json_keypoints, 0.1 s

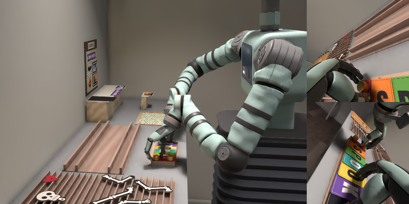R 364 -60 16, 3 6 -100, 39 92 7, 60, tips 13 3 104, 20 76 105, 5 75 105. L 395 112 32, 0 -1 -100, -81 -59 0, 29, tips 12 -19 105, 20 -60 105, 5 -61 105. Base. Camera 317 1202 505, 8 -97 -25, -100 -9 2
{"right": {"points": [360.5, -67.6, 135.3, 348.6, -96.7, 12.8, 380.0, -23.5, 18.4], "thumb": [12.5, 2.9, 104.4], "index": [19.8, 76.0, 105.4], "middle": [5.4, 74.8, 105.1]}, "left": {"points": [394.3, 113.4, 151.7, 374.6, 97.9, 31.8, 414.5, 126.9, 31.6], "thumb": [12.3, -18.5, 104.5], "index": [19.9, -60.3, 104.9], "middle": [5.5, -60.6, 105.1]}, "base": [0.0, 0.0, 0.000]}

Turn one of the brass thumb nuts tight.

{"right": {"points": [361.0, -67.8, 126.7, 348.8, -96.5, 4.7, 379.2, -26.4, 9.2], "thumb": [13.7, 6.0, 105.3], "index": [20.8, 75.1, 105.4], "middle": [4.4, 74.8, 106.1]}, "left": {"points": [394.7, 113.3, 151.3, 377.9, 100.0, 31.4, 412.0, 124.8, 31.3], "thumb": [12.3, -23.5, 104.5], "index": [19.9, -56.3, 104.9], "middle": [5.5, -55.6, 105.1]}, "base": [0.0, -0.1, 0.000]}
